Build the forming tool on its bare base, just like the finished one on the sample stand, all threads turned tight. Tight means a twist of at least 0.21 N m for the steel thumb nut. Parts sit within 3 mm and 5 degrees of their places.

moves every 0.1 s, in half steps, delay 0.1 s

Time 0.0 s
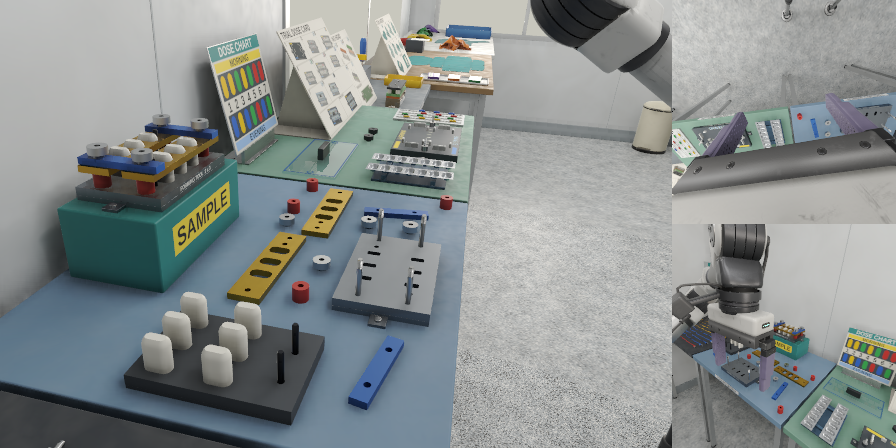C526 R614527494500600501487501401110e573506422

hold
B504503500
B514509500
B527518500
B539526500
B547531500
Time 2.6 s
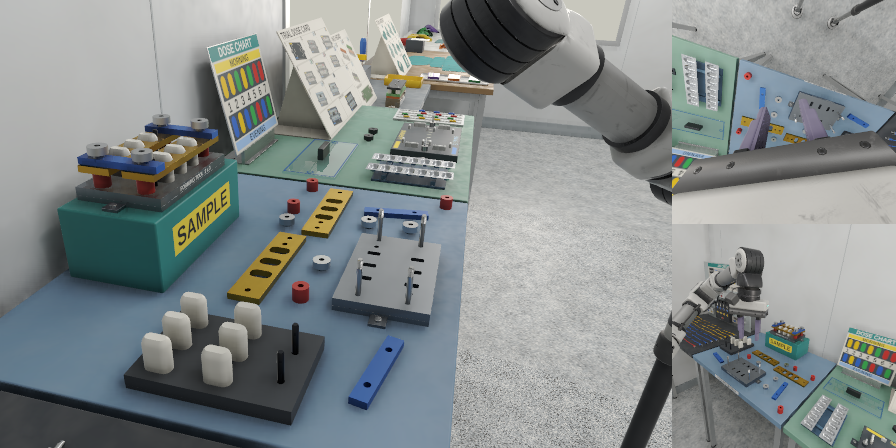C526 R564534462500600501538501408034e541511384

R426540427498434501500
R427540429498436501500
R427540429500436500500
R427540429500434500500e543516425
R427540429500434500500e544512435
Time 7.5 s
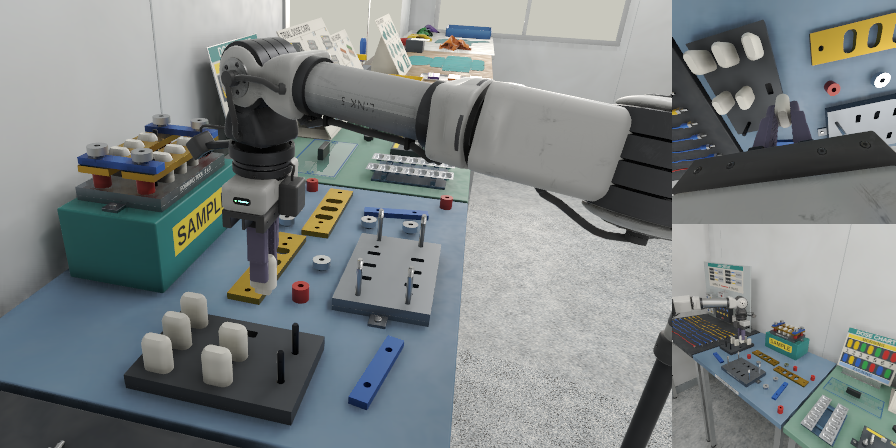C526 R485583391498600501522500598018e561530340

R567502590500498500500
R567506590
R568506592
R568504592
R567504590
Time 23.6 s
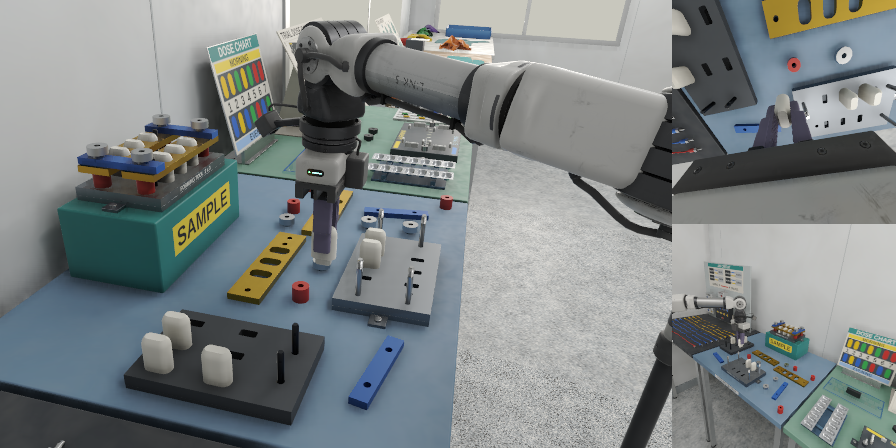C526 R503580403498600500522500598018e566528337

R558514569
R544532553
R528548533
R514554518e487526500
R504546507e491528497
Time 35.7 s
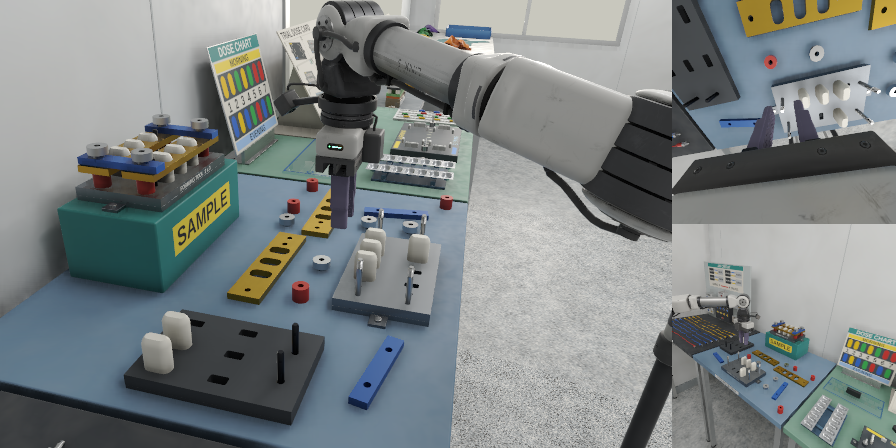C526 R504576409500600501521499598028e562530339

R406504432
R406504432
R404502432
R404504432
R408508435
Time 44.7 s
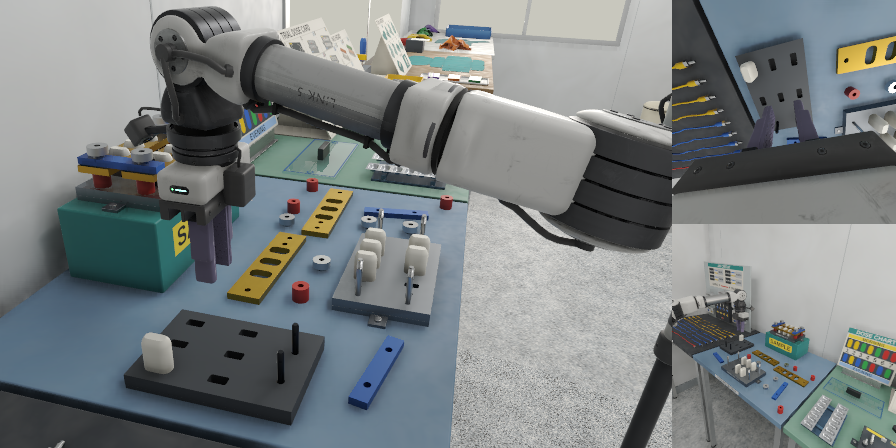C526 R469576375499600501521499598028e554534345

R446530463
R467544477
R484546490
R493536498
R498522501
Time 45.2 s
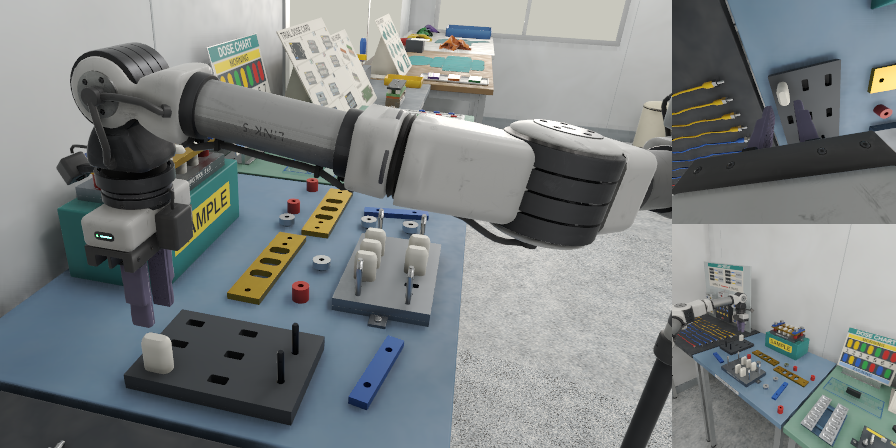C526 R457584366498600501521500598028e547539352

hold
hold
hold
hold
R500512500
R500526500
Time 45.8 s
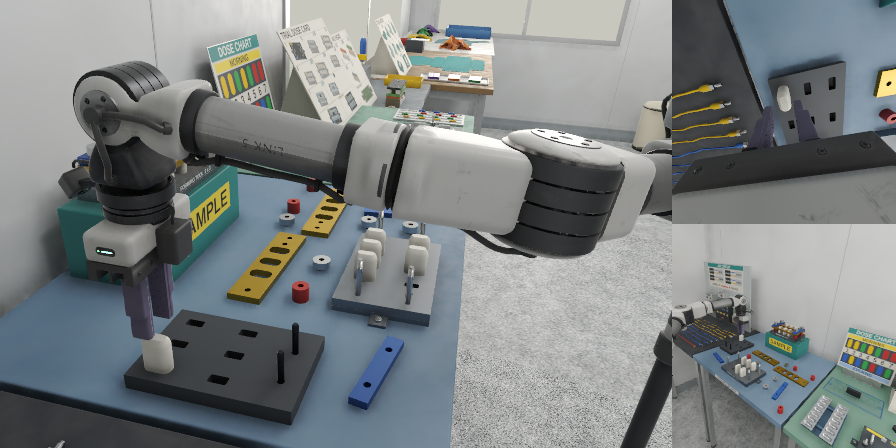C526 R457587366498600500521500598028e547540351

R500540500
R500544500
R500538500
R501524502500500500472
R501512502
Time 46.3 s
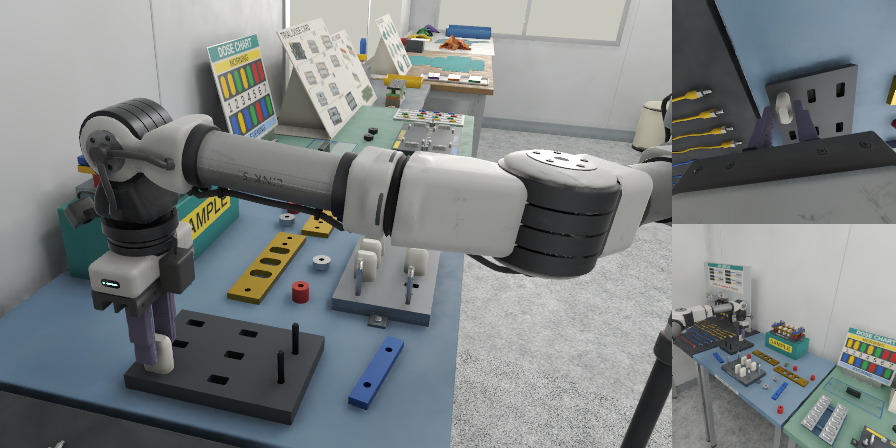C526 R457596366498600500521500598028e547544350

R500506500
hold
hold
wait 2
R500486500
R503466501
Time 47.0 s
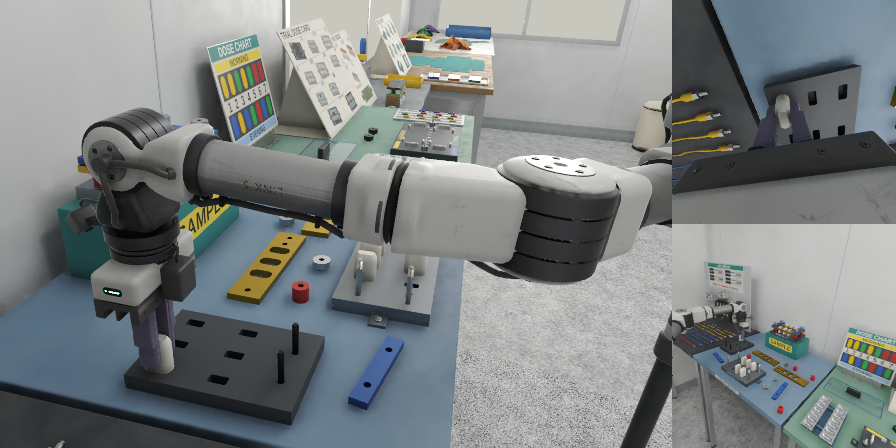C526 R457597366498600500521500598018e547545350

R513438508
R529424518
R555436535
R577460551
R590480557e550494452
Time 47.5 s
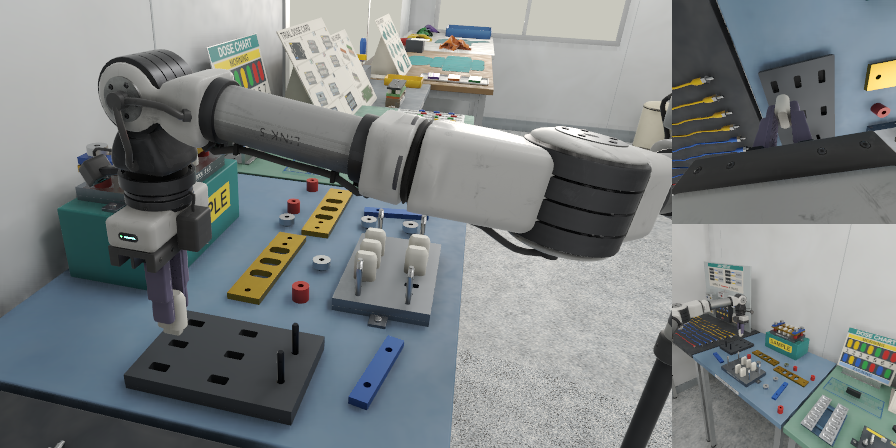C526 R463584370498600500521500598018e551538347

R593488560e547498457
R595494560
R595492560
R594492562
R594492562
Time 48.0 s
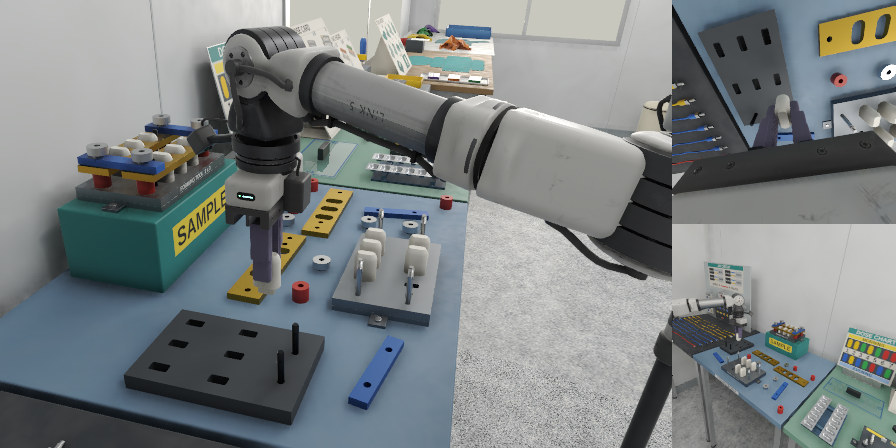C526 R487580385498600500521500598018e564535336

R594494562
R593494560
R594492562
R593492560
R591498559
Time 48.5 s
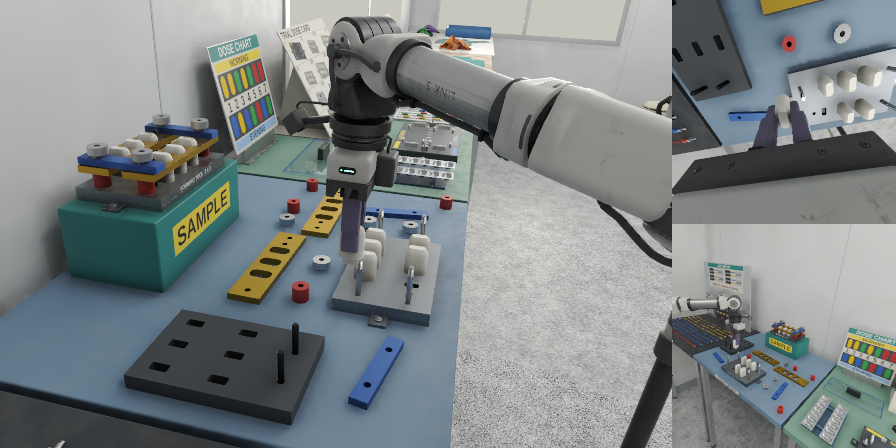C526 R512579401498600500521500598018e571532332

R582508553
R562524543
R543540530
R525554517
R511556507
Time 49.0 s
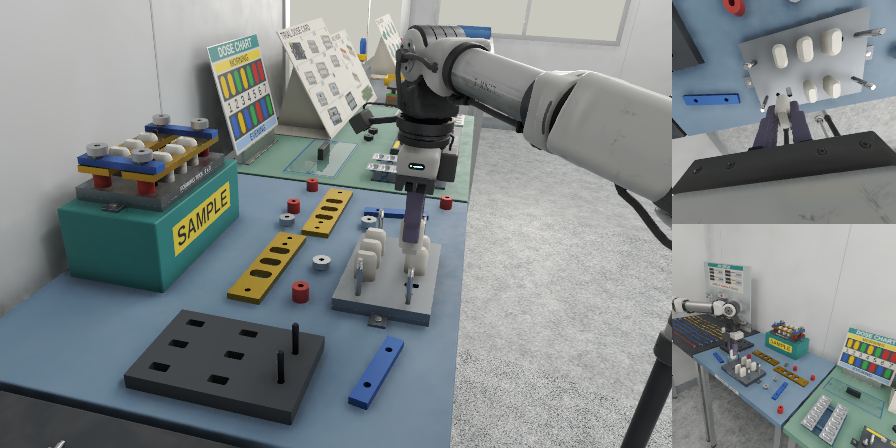C526 R530583413499600500521500598018e571531332

R503544503
R501528502
R500514500
hold
hold
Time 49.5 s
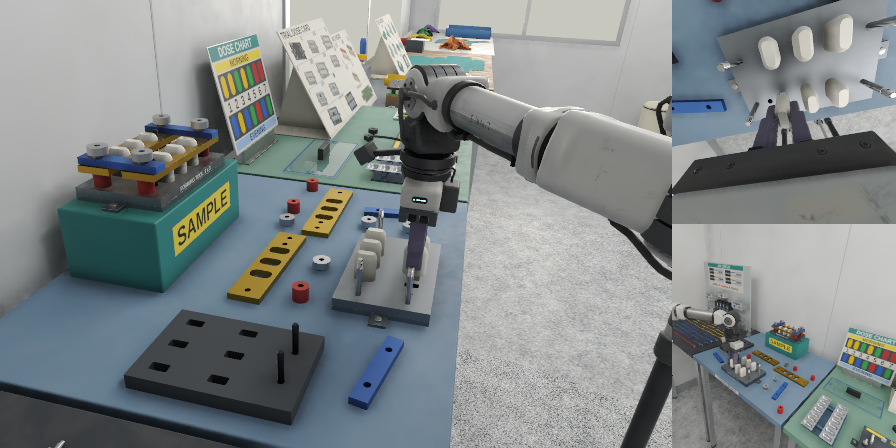C526 R532593414499600500521500598018e570535332

hold
R500506500
R500512500
R501516502
R501518502
R500518500
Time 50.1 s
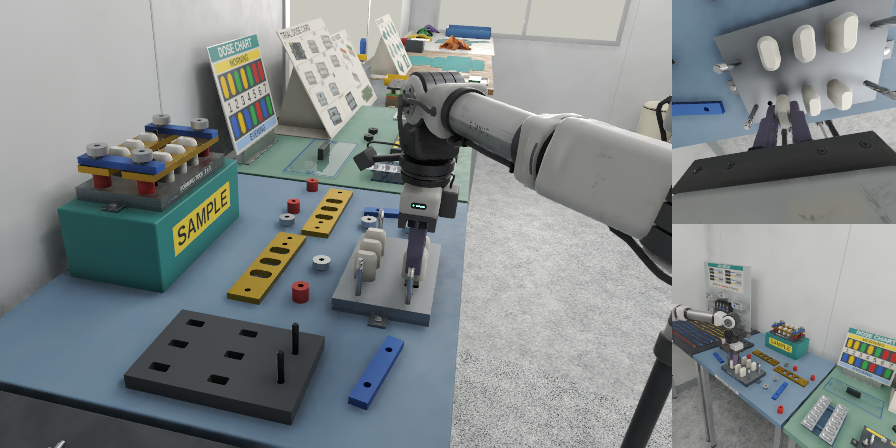C526 R532595414499600501521500598018e570536332

R500516500
R500510500
hold
hold
R500502500500500500510
hold
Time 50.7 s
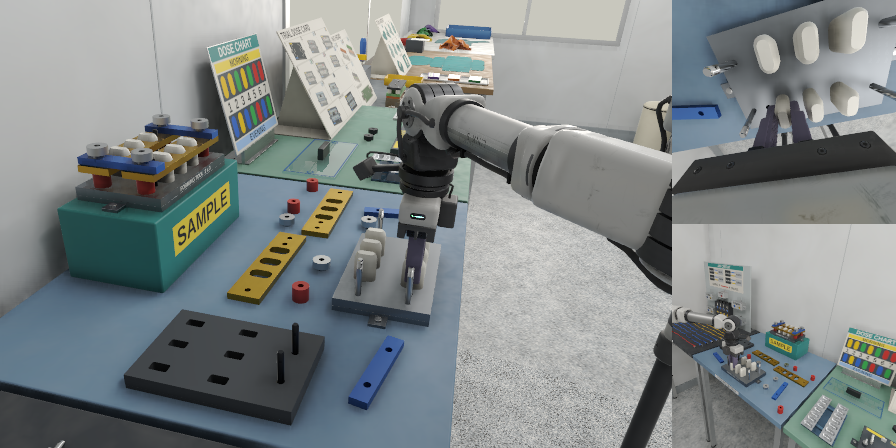C526 R532598414499600500521500598018e570537332

hold
hold
R498490501e498504501
R500472500
R497446499
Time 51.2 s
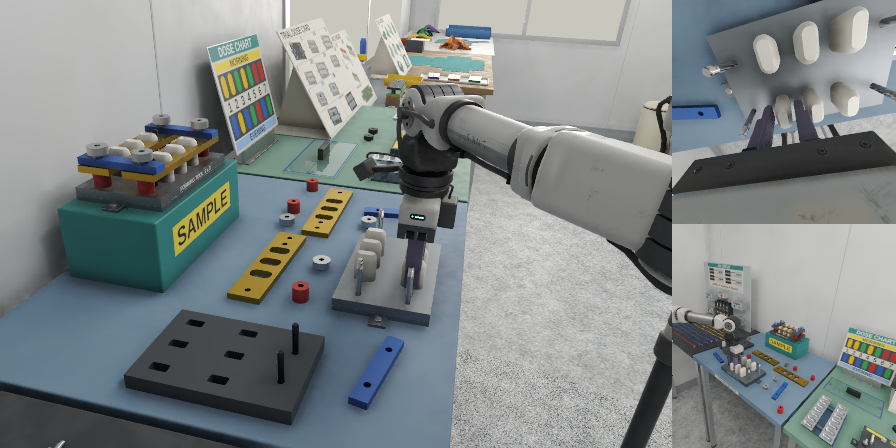C526 R532598414499600500521500598028e570537332

R497418497500496500500
R487408485500484500492
R470422466500464500500
R449452445500440500500
R431480430500418500500
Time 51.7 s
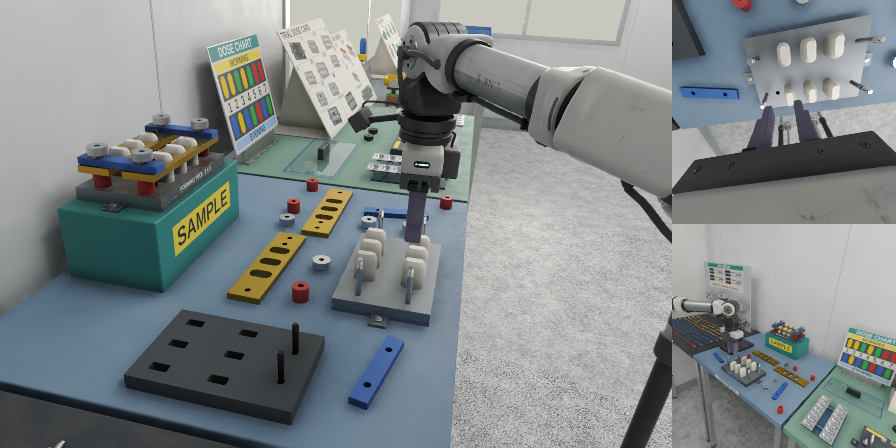C526 R529579411499600501509500600028e573528332

R422498420500406500500
R420504416500404500500
R420504416500404500500
R421504418500404500500e497492505
R427506425500412500500
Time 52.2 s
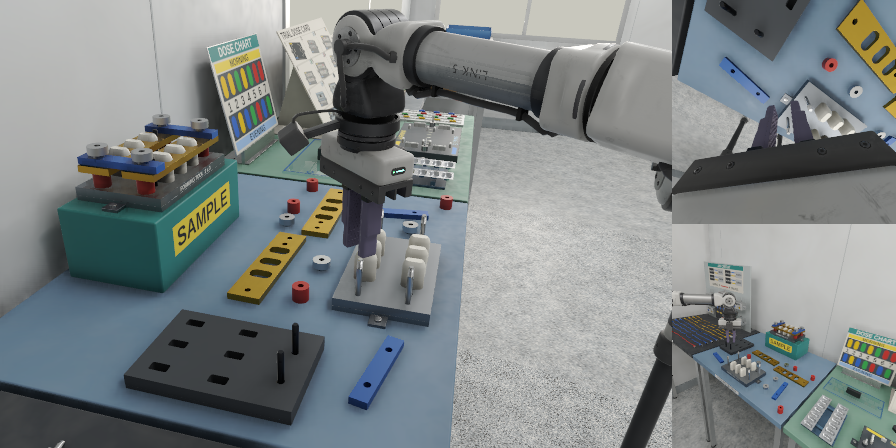C526 R509577391499600501434499575020e578523331

R437512434498424501500
R452526450498442501500
R469544470498464501500
R485550486501484502500
R494540496501494502500
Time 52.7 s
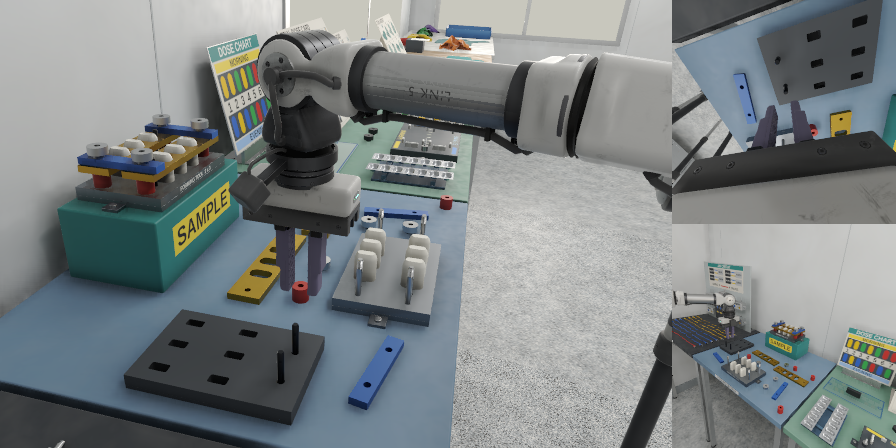C526 R495582376499600500403499524020e575523333

R500524500
hold
hold
R500500500
hold
R500506500
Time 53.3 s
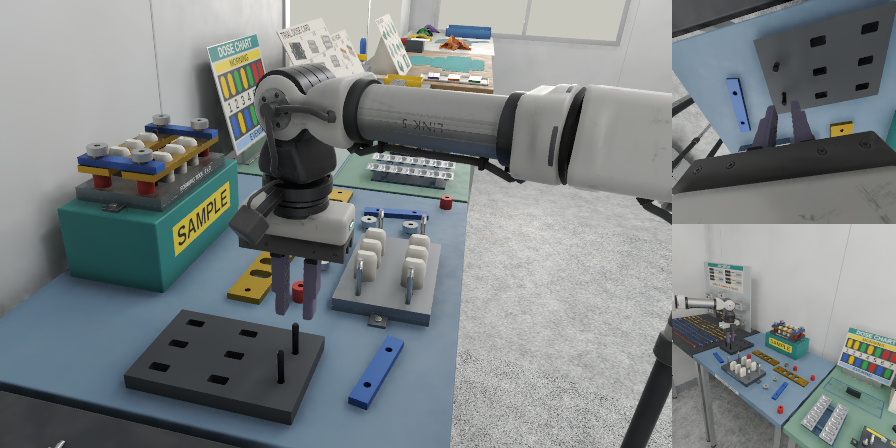C526 R494588375498600501402498521020e575526332

R500514500497500499500
R498526501
R499536503
R500536500
R500526500
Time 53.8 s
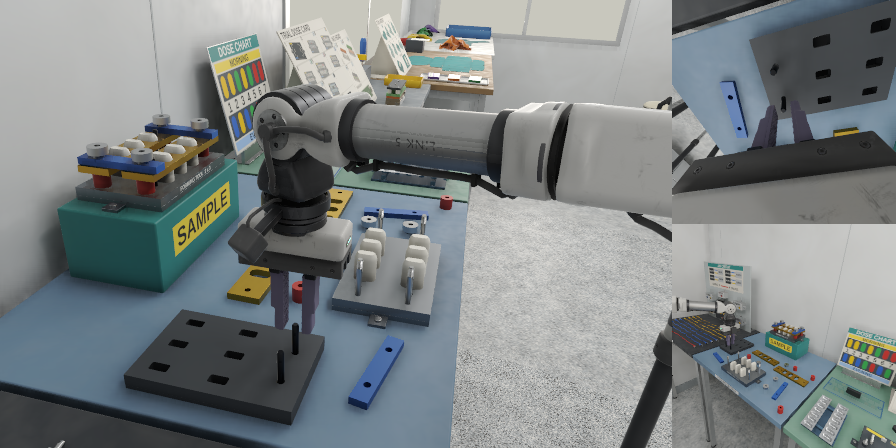C526 R494594375499600499402499521020e573528332

R501514502500500500480
R501508502
hold
hold
hold
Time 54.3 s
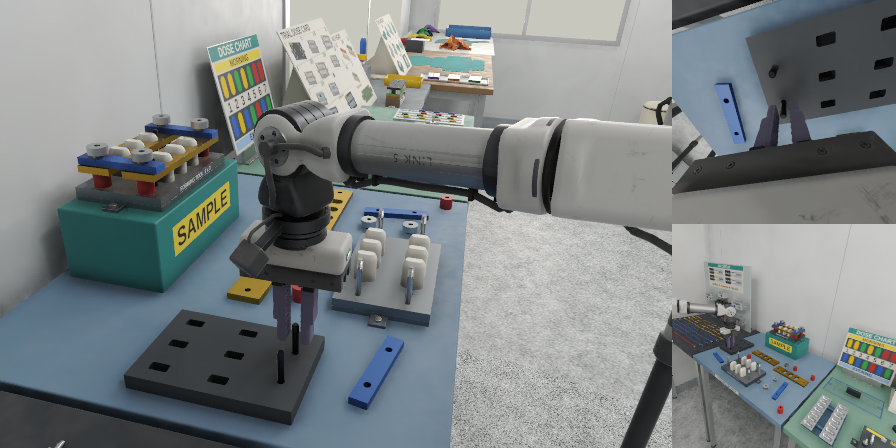C526 R494597375499600499402499521009e573530332

hold
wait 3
R499484498
R500462500
R503434510
R511418526
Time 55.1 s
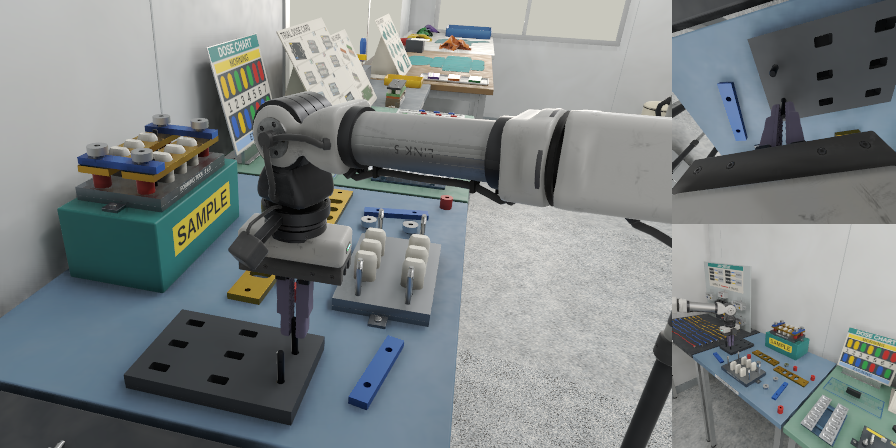C526 R494593375499600499402499521007e573528332

R522430556e496470514
R533456584e484500509
R538478599e475508512
R540488603e471498520
R542492604
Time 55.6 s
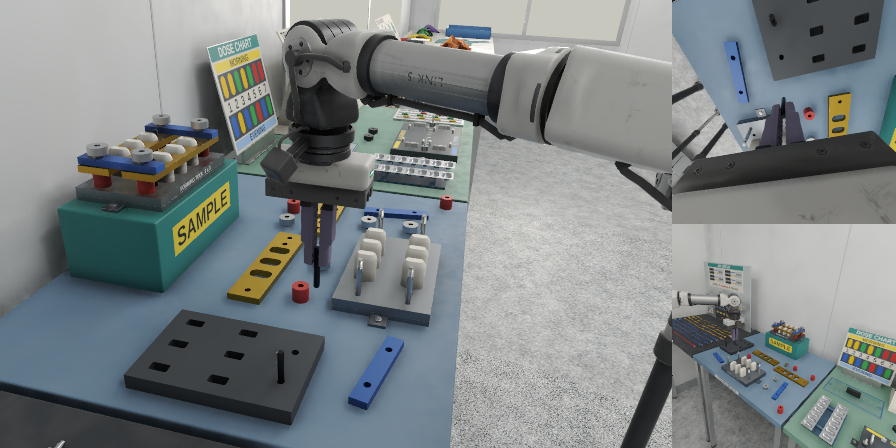C526 R500579391499600499402499521007e571523335

R543494606
R543494606e452512532
R540494605e447518536
R540494605e450502546
R540494603
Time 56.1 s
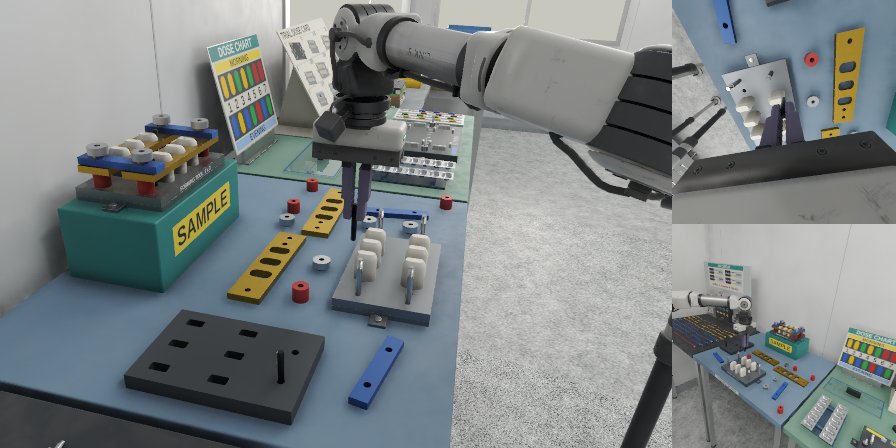C526 R511577419499600499402499521007e561523343

R537504595
R530516579
R521534552
R512546530
R506544513
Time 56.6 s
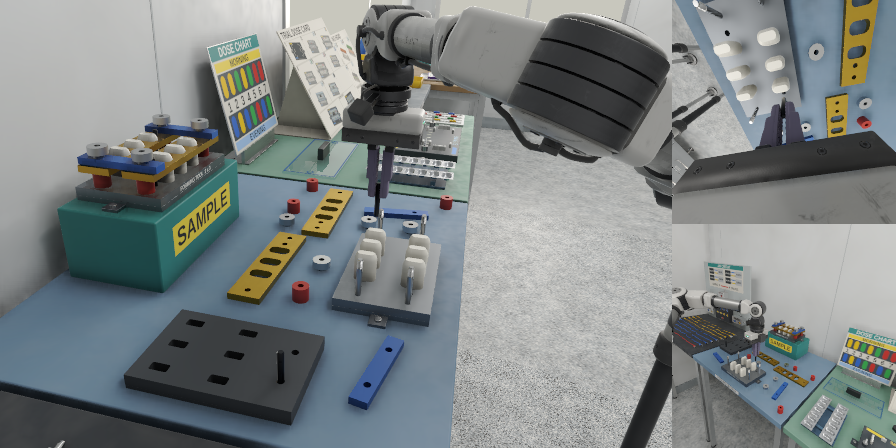C526 R520580441499600499402500521007e550520356

R501532504
R500516500
hold
hold
R500510500
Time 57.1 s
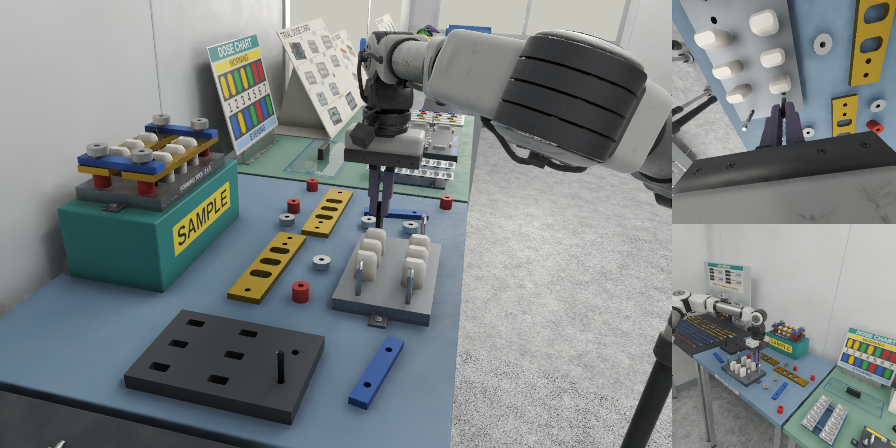C526 R520587443500600500402500521007e549522357

R502520499
R502522499
R500518500
R500514500
R500512500
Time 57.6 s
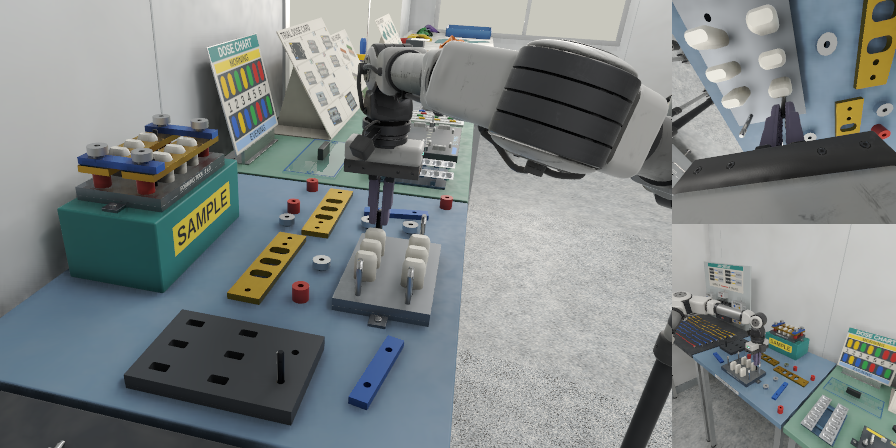C526 R520591443500600500402500521007e548524357

R500512500
R500516500e495514497
R500518500
R500518500
R501512502
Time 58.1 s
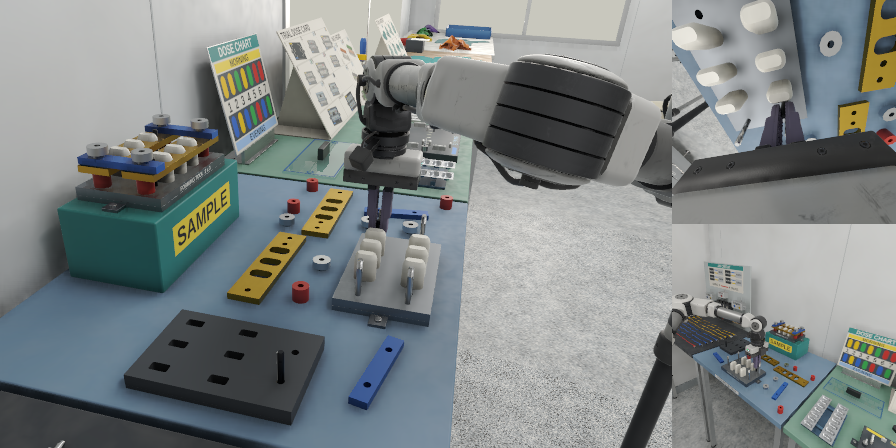C526 R520595443500600500402500521007e547527356

hold
hold
R500502500500500500513
hold
hold
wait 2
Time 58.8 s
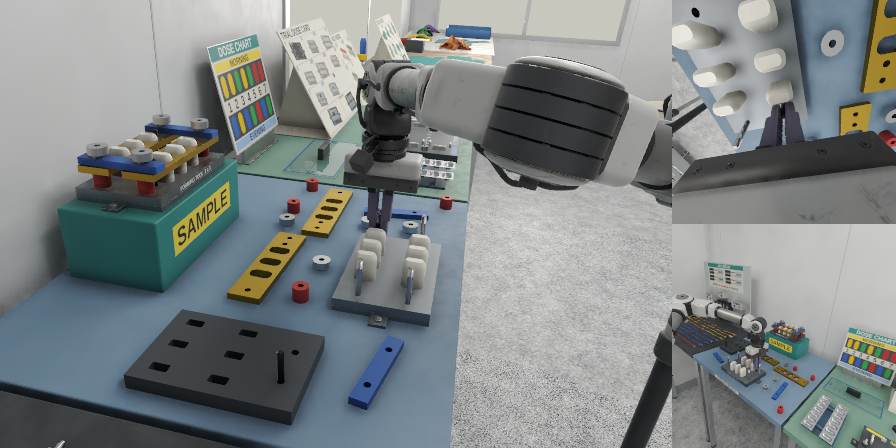C526 R520596443499600499402500521013e547527357

hold
R500496500
R500482500
R499462498
R498434492
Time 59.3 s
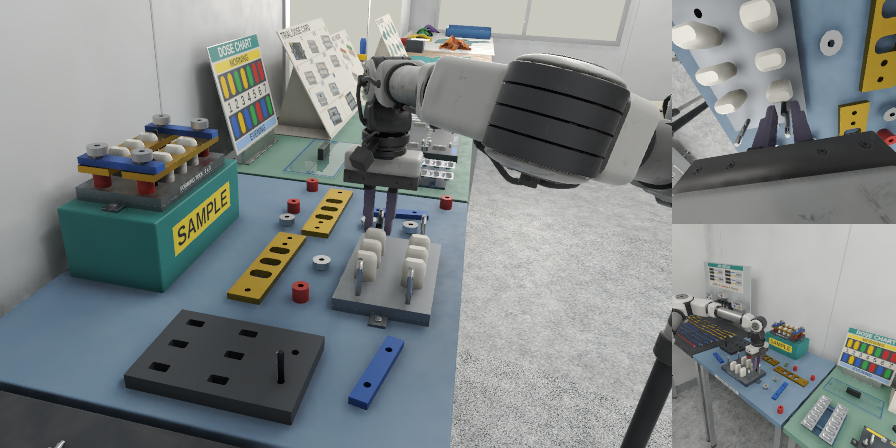C526 R520594443499600500402500521020e547526357

R492414482
R481424454
R472450425e543496450
R464478402e546514441
R462496395500500500500
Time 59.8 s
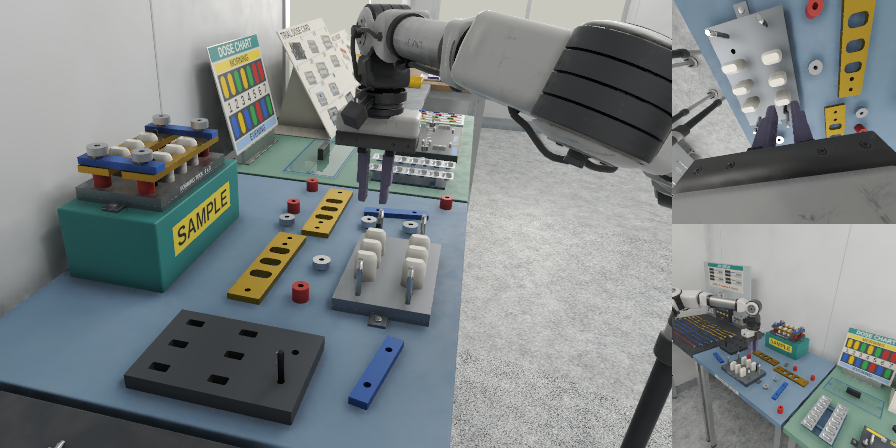C526 R516577431499600500402499521020e554520351

R461502393
R461502393
R461502393
R459504393
R459504393e531522471
